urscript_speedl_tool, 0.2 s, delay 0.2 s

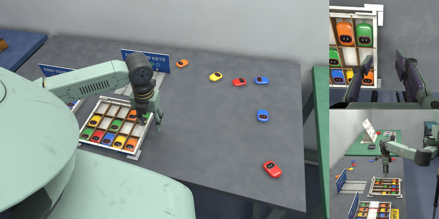R -112 681 533, 0 100 0, 96 0 -27, 52. Base. Camera 736, -7 75 65, 100 9 0

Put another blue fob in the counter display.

speedl(in_tool([0.083, 0.226, 0.001, 0.01, -0.03, -0.06]), a=5)
rq_move(144)
set_base([0.000, 0.000, 0.00])
